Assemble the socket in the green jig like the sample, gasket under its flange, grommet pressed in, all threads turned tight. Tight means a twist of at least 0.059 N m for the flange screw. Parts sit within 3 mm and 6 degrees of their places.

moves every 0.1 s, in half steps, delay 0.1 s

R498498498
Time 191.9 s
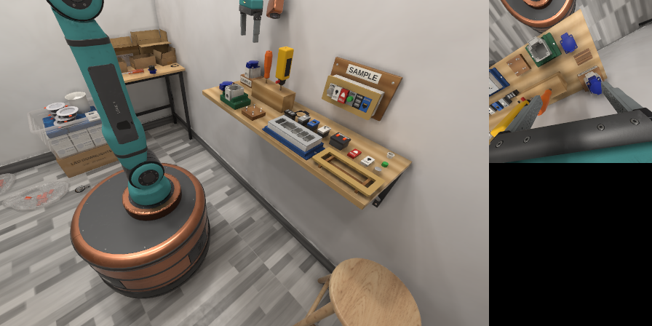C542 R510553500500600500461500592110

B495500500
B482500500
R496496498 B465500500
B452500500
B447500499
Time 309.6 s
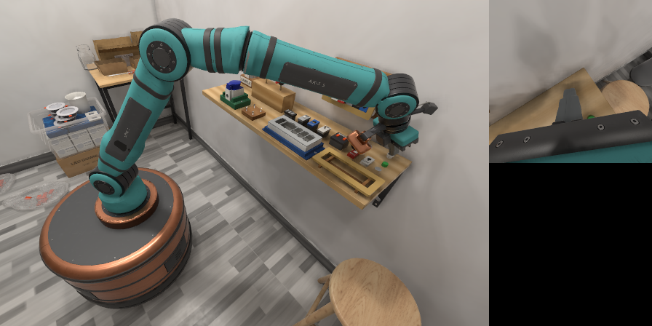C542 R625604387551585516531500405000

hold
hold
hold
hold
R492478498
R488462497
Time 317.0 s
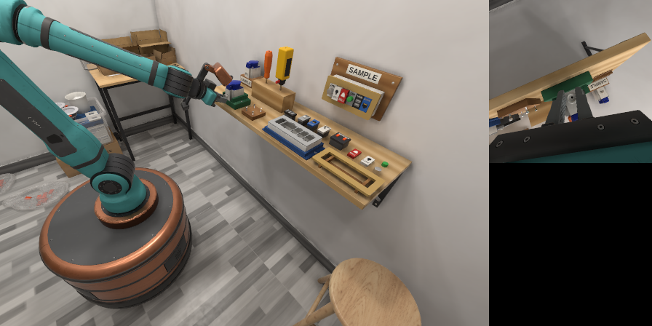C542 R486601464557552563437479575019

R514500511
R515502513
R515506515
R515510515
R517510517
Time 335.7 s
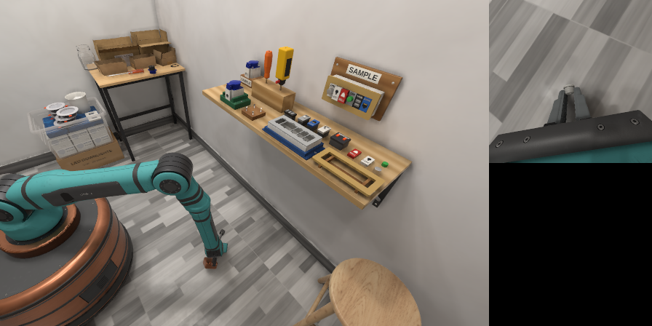C542 R477819418506585553599501488015

hold
R500498500
hold
R500498500500500500516
hold
hold
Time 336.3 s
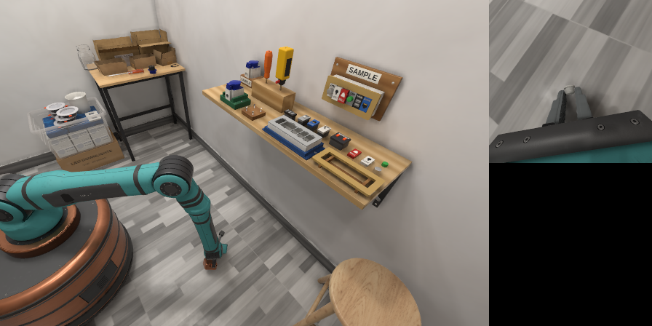C542 R477820418507584554599500488031

hold
R500486500496498502500
R498476502488498505500
R498474504473496511500
R496482506461496514500
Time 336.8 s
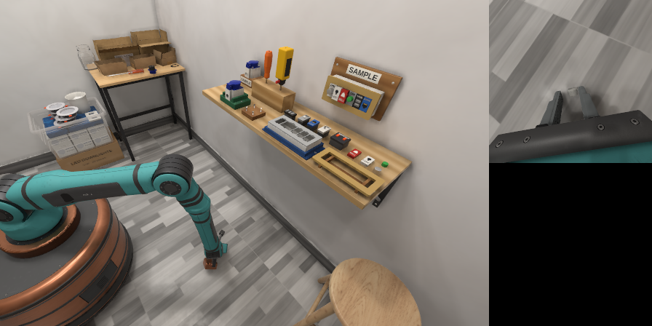C542 R477818418505586551599502488031

R500490506457496514500
R500494504459496514500
R502494504463496512500
R502492504465496510500
R500492504465496510500
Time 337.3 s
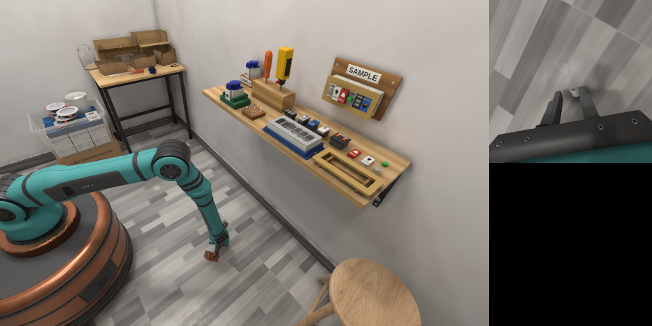C542 R477816419493597524599510490031

R500494504464496508500
R502498502462496504500
R502500504458496500500
R504502504456496496503
R506502506454494492500
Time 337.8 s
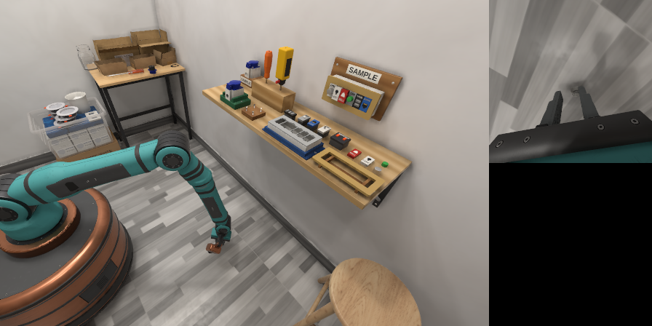C542 R477816420488599497599512490031

R508504506453494488500
R508506506455494488500
R508508504459496488500
R506514502472498493500
R504518500486498495500
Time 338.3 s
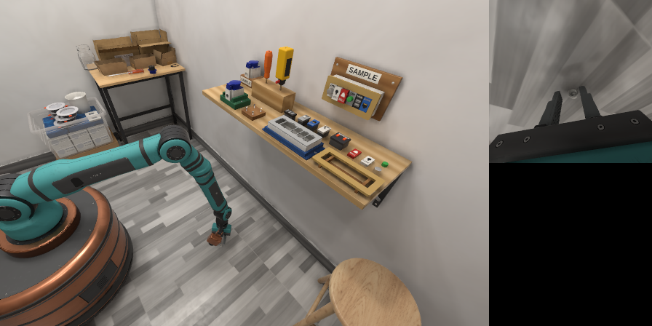C542 R479818421495594465600502492034

hold
R500506500
hold
hold
hold
hold
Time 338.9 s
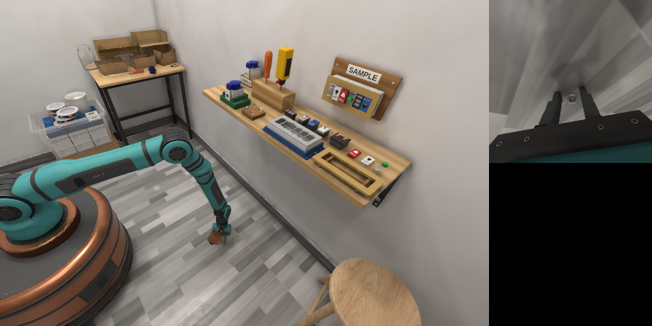C542 R479820421497592462600500492034

hold
hold
hold
hold
R500498498498500500467
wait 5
R498476500
R496450500502498500500
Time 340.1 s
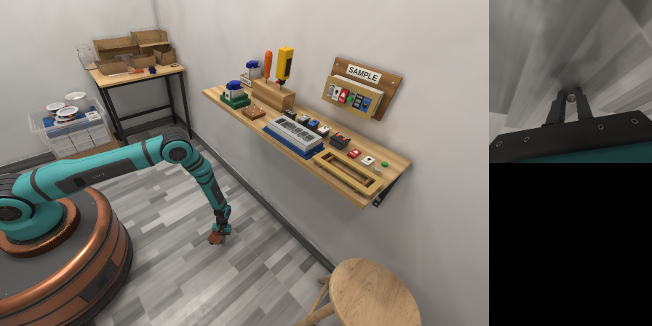C542 R479820421497592461600500492019

R488412501504490500500
R478384501508482502500
R466360500510470506500
R456344498512464509500
R450338498514460509500
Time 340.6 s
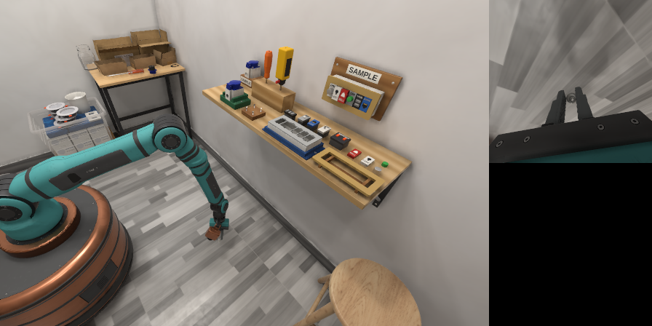C542 R475799421500594465600502504019

R448334498514458509500
R448334498514458509500
R448334500514458509500
R450336500516458509500
R448336500516458509500
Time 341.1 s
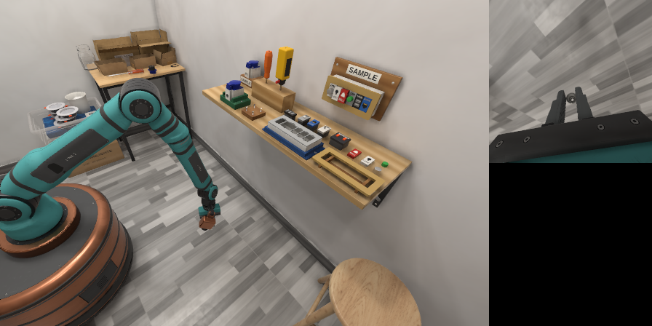C542 R464764421504597476593505535019

R448336500514458507500
R448334500514458507500
R448334502512456505500
R450334502512456505500
R450336502510454500500
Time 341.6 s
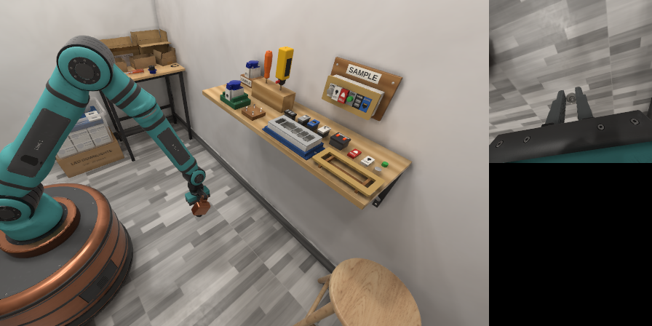C542 R453729421505599487577504564019

R452336502510452498500
R452334504508450494500
R454334506506448490500
R454334508505448486500
R454334508503446484500
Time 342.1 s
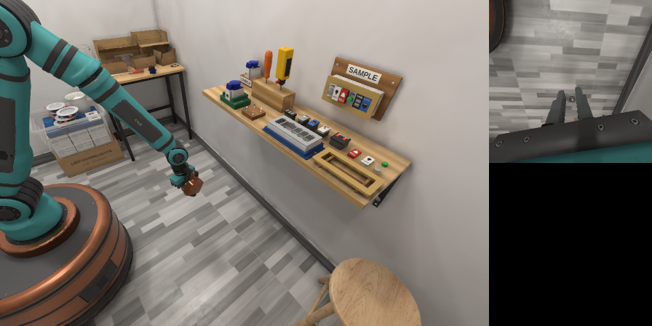C542 R443693422512599497549497587019

R455332510503444480500
R455332510503442476500
R457332512503442472500
R457334512504442468500
R459334514502440466500
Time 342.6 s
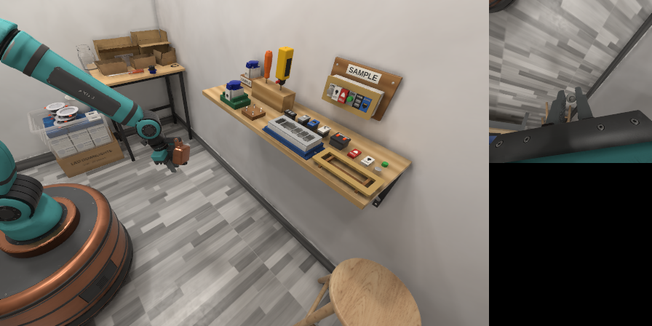C542 R434661424526596505512491599019

R459336516502440464500
R459336518502440464500
R459336518502440464500
R459338518502440464500
R461344518502442464500
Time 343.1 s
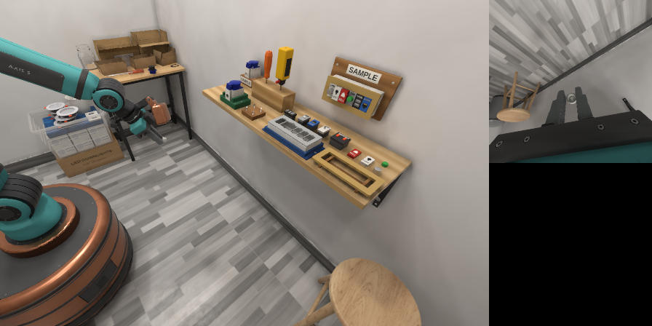C542 R425623428545586524462494592019

R465366516501452470500
R471396513503462476500
R484438507503478486500
R492470504
R498492502500496498500
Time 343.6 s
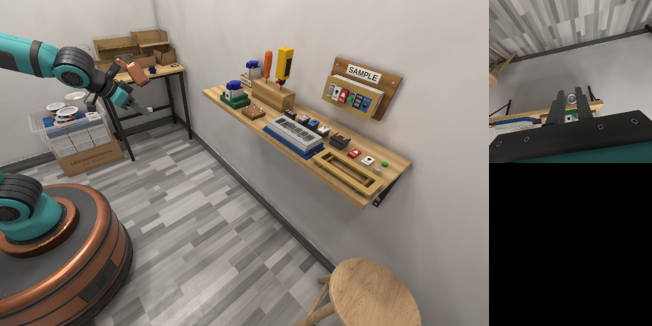C542 R419599431551576539436503577019

R498498500
hold
hold
hold
hold
B504500500
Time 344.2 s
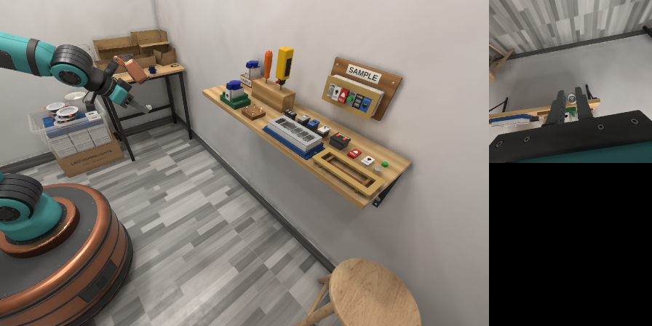C542 R419599432551576540435504576019

B514500500
B529500500
B544500500
B555500500
B562500500
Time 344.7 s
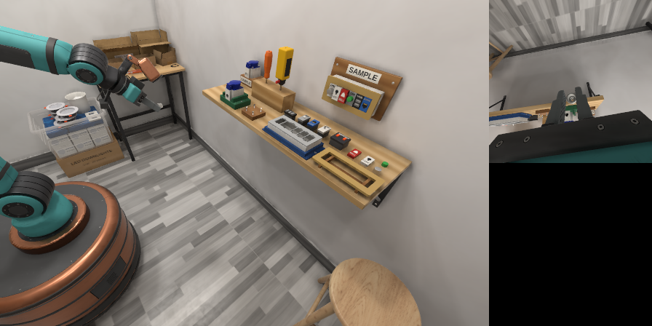C542 R433599438551576540435504576019

B563500501
B560500501
B552500500
B541500500
B526500500
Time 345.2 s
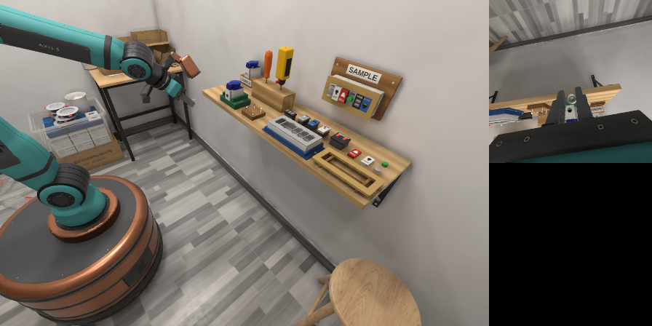C542 R460599449551576540435503576019

B511500500
hold
hold
hold
hold
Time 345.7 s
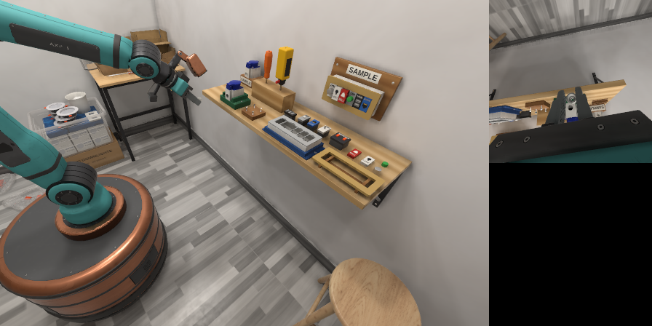C542 R462599450551576540435504576019

hold
hold
R523500513500502502500
R549502526500502504500
R576504540500504506500
R584504544500504506500
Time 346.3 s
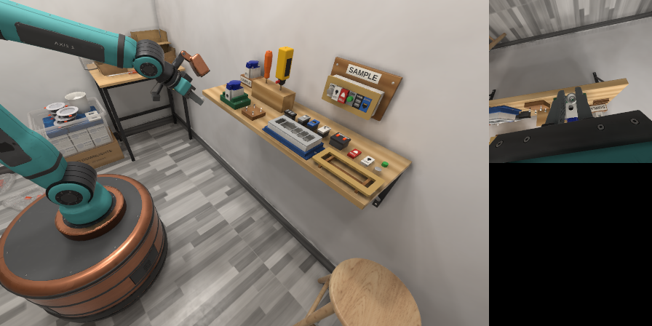C542 R467599453550577539436503577019

R582502544500506506500
R572502541
R556500535
R539498526
R519498515502500500500
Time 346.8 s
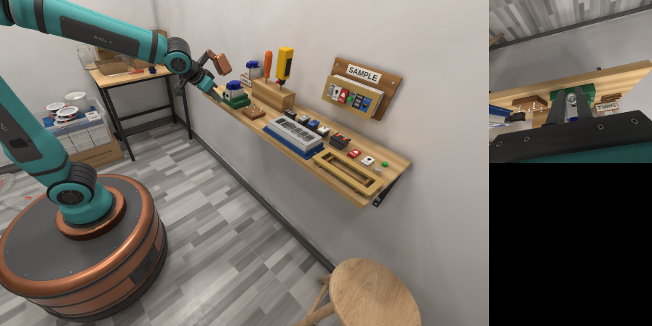C542 R483600461548579537438501579019

R508498506
hold
hold
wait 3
R496496500
hold
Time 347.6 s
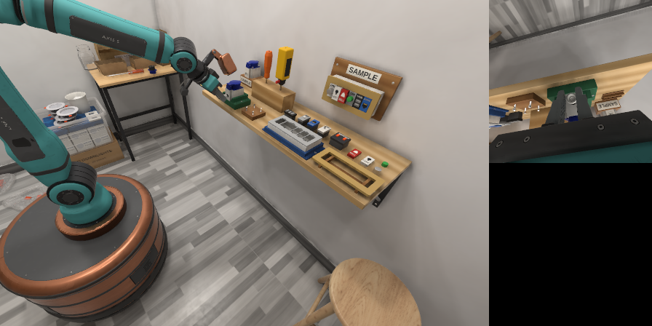C542 R485600463548579538438500579019

hold
hold
R500500500
R502500500
hold
R502498500
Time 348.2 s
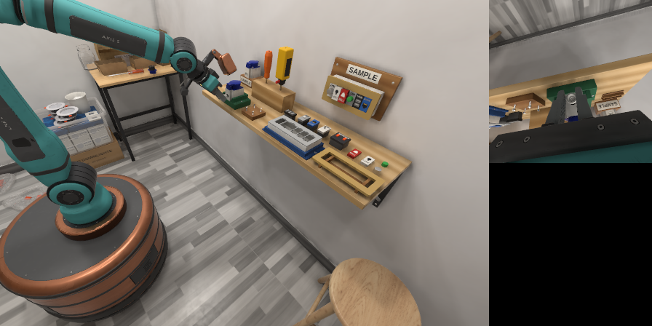C542 R485601463548579538438500579019

hold
hold
R498496500
R498496502
hold
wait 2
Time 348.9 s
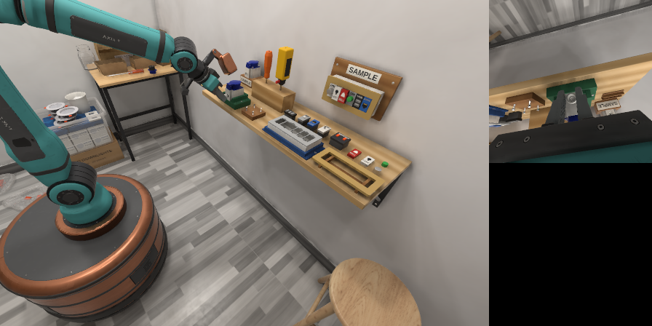C542 R485600463548579538438500579019

R500498498
hold
R502498500
hold
hold
hold
